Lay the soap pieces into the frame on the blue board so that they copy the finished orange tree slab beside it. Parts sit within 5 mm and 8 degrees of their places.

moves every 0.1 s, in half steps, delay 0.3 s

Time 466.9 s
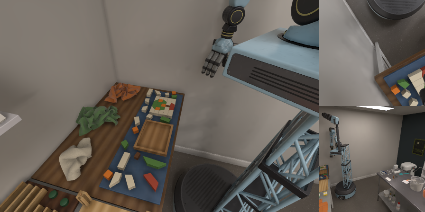C540 R591598458500600500425500434152t500408676i530590678m500590678r470590678e606415448

hold
Ri500503499r500503499
Ri500513494r500513494
Ri500520490r500520490
Ri500528483r500528483
Ri500521485r500521485
Ri500511491r500511491
Ri500505496r500505496
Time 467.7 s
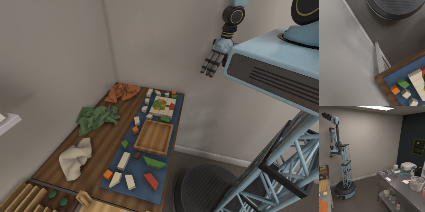C540 R591598458500600500425500434152t500408676i530606671m500590678r470606671e606415448

hold
Ri500507494r500507494
R496498498500504500500t500504500m500497500
R488496495500512500500t500507500m500493500
R466490485500528500500t500510500m500490500
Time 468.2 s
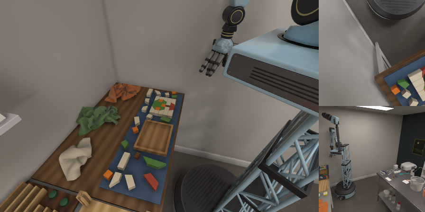C540 R591598458500600500425500434152t500407676i530620661m500590678r470620661e606415448

R441486475500550500500t500510499m500490499
R417480466498568501500t500510499m500490499
R406476463498578501500t500508500m500490500
R406470460498582501500t500507500m500490500
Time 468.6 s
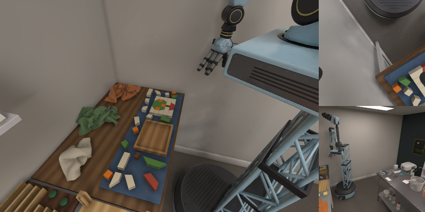C540 R588597457500600500419500442145t500414676i530625657m500583679r470625657e602414447

R405468458501584502500t500506500m500489500
R402466458501584502500t500507500m500489500
R399462458500586503500t500507500m500489500
R401458459500586503500t500508500m500489500
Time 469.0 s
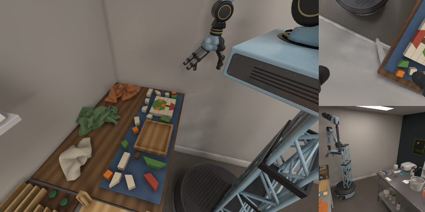C540 R571593450499600500400499491122t500425676i530625657m500570678r470625657e586410440

R405458461500584503500t500508500m500488500
R403460460500582503500t500509499m500488497e459474438
R403460460501580502500t500509500m500488492e460478436
R410462461501576502500t500509500m500489488e459480432
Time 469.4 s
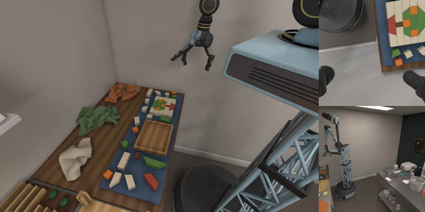C540 R551585441499600501413498550101t500432676i530625657m500556678r470625657e573403427

R416464465501572502500t500509500m500490485
R419468465501570502500t500509500m500491490
R421470468501568502500t500510496m500491495
R423472469501566502500t500511491m500496499
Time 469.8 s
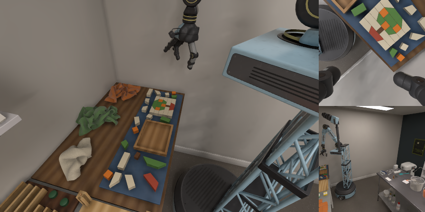C540 R531577433499600503455497589075t500442676i530625657m500540670r470625657e564398412

R423472469501566502500t500511486m500496500
R423476467500566500500t500510485m500496499
R420478466502568499500t500510490
R417482466502570499500t500508495
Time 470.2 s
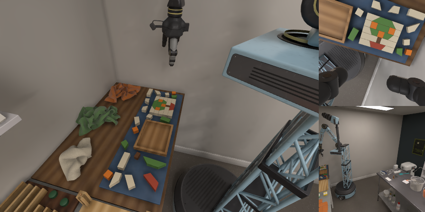C540 R515570426500600504503496600052t500454673i530625657m500530661r470625657e556396399

R413484464503574500500t500507499m500499500
R410488464503578500500t500495504m500498500e449518451
R406492463502580499500t500503501m500500501e447524451
R410496464500576500500e446528454
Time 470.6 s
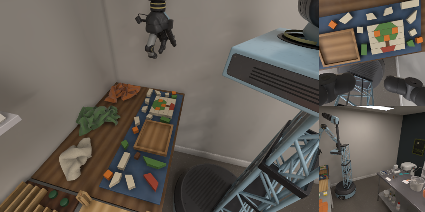C540 R499566418503600504551495586036t500467658i530625657m500526660r470625657e547397386

R420498466500568500500e451528456
R445498476501548502500e467518471
R471500488501528502500
R492500497
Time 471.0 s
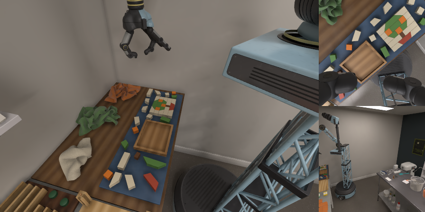C540 R480564410506600502589494546033t500469659i530625657m500526660r470625657e536402375

R498500501
R501500502500500500500
hold
hold
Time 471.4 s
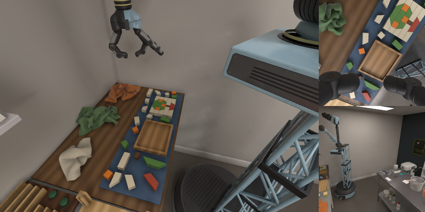C540 R472564407506600502597493523031t500472658i530625657m500526661r470625657e531405371

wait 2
R500500500
R500506500e501506502
R500512500e501514502
R500520500e500522500
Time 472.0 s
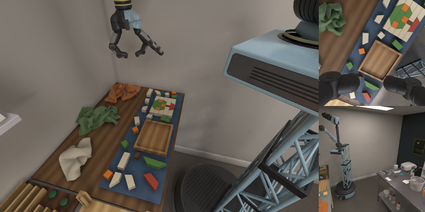C540 R472564407506600502597493523031t500472658i530625657m500526661r470625657e531405371

R500526500e502528499
R500536500e500536500
R500542500e500542500
R500548500e498546501
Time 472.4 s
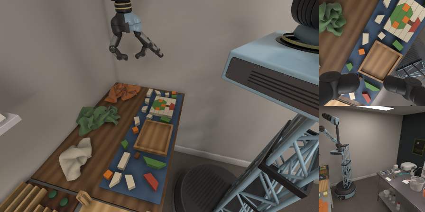C540 R472567407506600502597493523031t500472658i530625657m500526661r470625657e531407371

R500554500e496550501
R501554502e496550501
R501550502e497548500
R500544500e500544500
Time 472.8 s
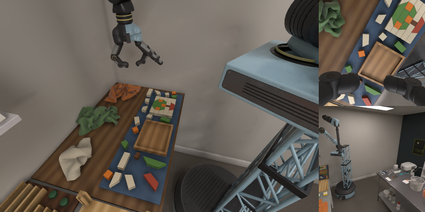C540 R472576407506600502597493523031t500472658i530625657m500526661r470625657e530415371

R500542500e502542499
R500542500e502542499
R500544500e500544500
R500542500e503542500
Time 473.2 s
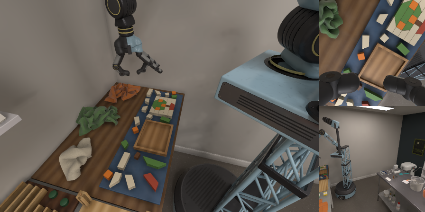C540 R472586407506600502597493523031t500472658i530625657m500526661r470625657e530425371

R501544502e501544502
R503546500e500544500
R502544499e500544500
R500542500e502542499
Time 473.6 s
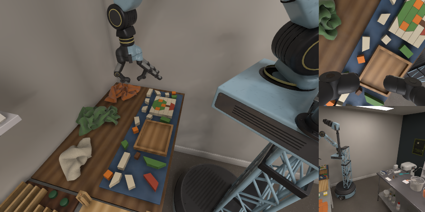C540 R472595407506600502597493523031t500472658i530625657m500526661r470625657e530435371

R500540500e502542499
R500544500e500544500
R500544500e500544500
R500542500e500544500
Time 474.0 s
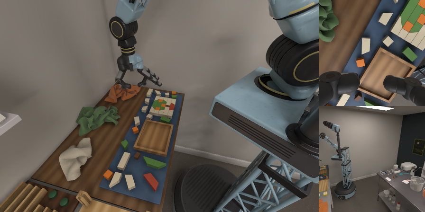C540 R472605407506600502597493523031t500472658i530625657m500526661r470625657e530444371

R500540500e502542499
R500544500e500544500
R501544502e500544500
R501544502e500544500
